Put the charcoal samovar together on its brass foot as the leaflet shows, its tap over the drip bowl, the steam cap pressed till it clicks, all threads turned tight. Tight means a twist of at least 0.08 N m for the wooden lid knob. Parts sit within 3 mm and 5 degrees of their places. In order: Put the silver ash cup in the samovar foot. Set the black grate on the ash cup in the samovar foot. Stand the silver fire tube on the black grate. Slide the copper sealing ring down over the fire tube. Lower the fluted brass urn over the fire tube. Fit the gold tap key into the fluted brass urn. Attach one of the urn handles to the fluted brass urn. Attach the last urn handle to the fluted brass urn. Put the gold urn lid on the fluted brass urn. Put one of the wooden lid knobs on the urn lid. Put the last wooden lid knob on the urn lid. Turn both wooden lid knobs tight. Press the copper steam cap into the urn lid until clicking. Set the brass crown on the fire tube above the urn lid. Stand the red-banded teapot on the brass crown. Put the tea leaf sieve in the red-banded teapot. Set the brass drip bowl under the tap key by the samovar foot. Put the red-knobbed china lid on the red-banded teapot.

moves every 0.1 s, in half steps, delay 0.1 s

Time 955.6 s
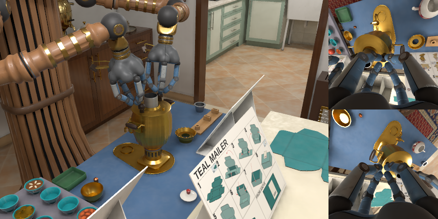C527 R472618508513597521575476562013t500484679i517500679m500517679r484500679e367577454 L494623541486597479492520598018t500519679i519500679m500481679r481500679e514565658

R517522531 Lt500498500i498500500m500502500r502500500
R506526515501498498500 Lt500497499i496500498m500504498r504500498
R501520504 Lt500494497i492500496m500508496r508500496
R497508501 L499502502t500500501i500500501m500499501r500500501
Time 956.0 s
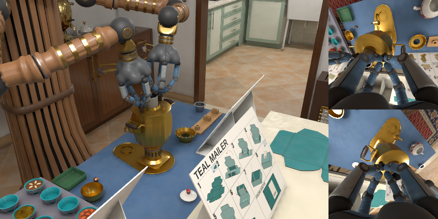C527 R476622513514597521571475566013t500484679i517500679m500517679r484500679e373579457 L494623541486597478492521598012t500516679i516500678m500484678r484500678e513565659

R497510501 L499512502t500502501
R497518501500506500500 L497520501499506497500
R500516500506538508500 L497514501494538492500e501498496
R499510502511572516500 L497510501490572484500i501500500e503488497
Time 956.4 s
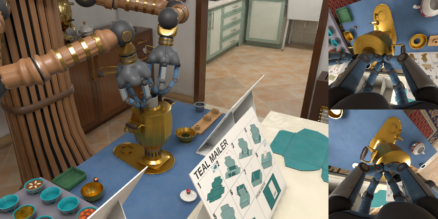C527 R476625513514597521574475562012t500485678i517500679m500517679r484501679e373580457 L494625541486597478498522598012t500515678i516500679m500484679r485500678e513566660

R499508502513588519500t500498501 L498508499487586481500t500501501m501500500
R499508504512590521500e506516508 L497508501487590481500r498499501
R499508504514590521500t500498501r499498500e506514508 L497508501488590479500t500501501
R499508504515590520500r499497500e505518510 L497506501488590479500
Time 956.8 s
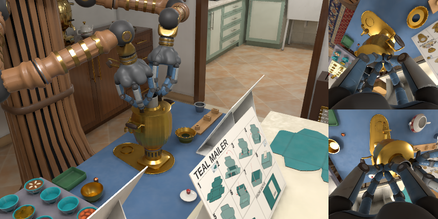C527 R476625513514597521599485502013t500484679i517500679m500517679r485502679e373584458 L495625541486597478559526576014t500516679i516500679m499483679r484500679e514565660

R499508504515590520500t500498500e506524513 L496506501488590479500m503501500r499499500
R499508504514590521500i499501500r498497501e508522513 L497506501486590479500
R499508504514590521500m499499500e508520513 L497506501485592480500
R499506504512590521500m499499499r498497501e506522513 L497506501487592481500t500499499r501499499
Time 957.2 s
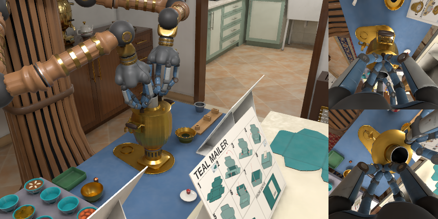C527 R476625513514597522584500446014t500482679i517499679m500517679r485501678e373588460 L494625541486597478594520528015t500518680i516499678m500483679r482500679e514563660

R499508504512590521500t500501500r498497502 L497506501488590479500t500498499i501502501m501502499r502500499
R499508504515590520500i499501499e506522513 L497506501486590479500e501494496
R498506506515590520500e506520513 L497506501486590479500t500498498i501502501r503500499
R498506506512590521500t500501500m499501501 L497506501485590480500i501502501
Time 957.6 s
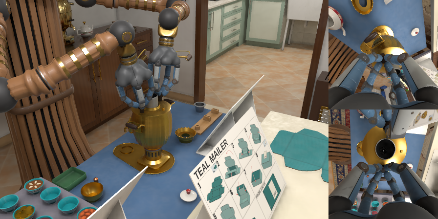C527 R476625513514597522522518404013t500483679i517500679m500515678r483499679e374593463 L494625541486597478588502452014t500517680i517500679m501483679r482500679e514562660

R499506504512590521500t500501500r499500501 L497506501487590481500t500498499r503499499
R499508504515590520500e507524517 L497506501488590479500r503499499e502494494
R499508504513580517500m499502502r501501500e506518515 L497506501487578481500i499501500
R499508504507546511500 L497506501493546489500
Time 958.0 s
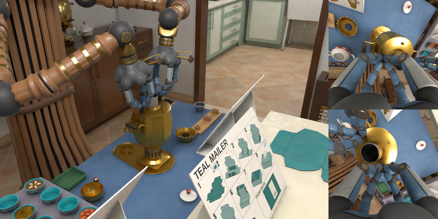C527 R476625513514597522455526414012t500483679i516500678m500515678r482498680e375598466 L494625541486597479539486409012t500516679i518501680m501485678r483500679e514561660

Rr502501499 Lt500498499i498500499m500500501r503499499
Rt500501499m499503502 Li497500499m500499501
Li497500498
R501504504m500504503r501501499 L497504501i497499498
R501496504e506484494 L497494501i496499498m500498501r503498499
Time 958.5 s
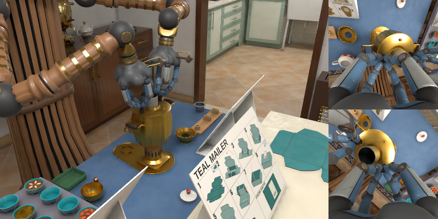C527 R476625513514597522444526421011t500484679i516500678m500515678r483499680e375599467 L494625541486597478527483405012t500516679i518501680m501485678r483500679e514560660

R499490504499490497500m500504503r501501499e502464480 L497488501501490503500
R497492503495458490500e498456474 L497492501505458510500i499500499m499499500
R497496501490428484500i500499500e499462479 L497496501510428516500t500501501i501500500r499501500
R497498501487414481500m501499498 L497500501513414519500r498501501
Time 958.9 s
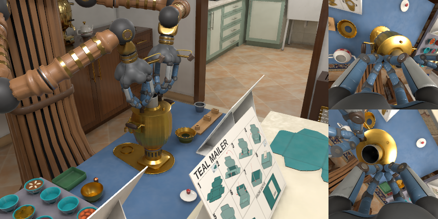C527 R476623513514597522464525410015t500484678i516501678m499519681r484500679e375594464 L494624541485596478547487413012t500515678i515500678m500484679r486498678e514559660

R497500501488410479500m501498498 L497500501515410520500e500500494
R497502501488408479500 L497502501515408520500i501500501
R498502499488408479500e500476487 L497502501515408520500e497500495
R497502501488408479500 L497502501512408521500
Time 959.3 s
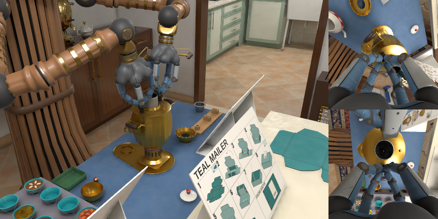C527 R476623513514597522524518405013t500484678i516500678m500517679r484500679e374589461 L494623541486597479589503454013t500516679i516500678m500484679r484499679e514560660

R497500501486408479500 L498500499512408521500e500500494
R497500501486410479500 L497500501514408521500
R498500499488410479500e502478492 L499500502514408521500
R498502499487408481500 L499502502515408520500
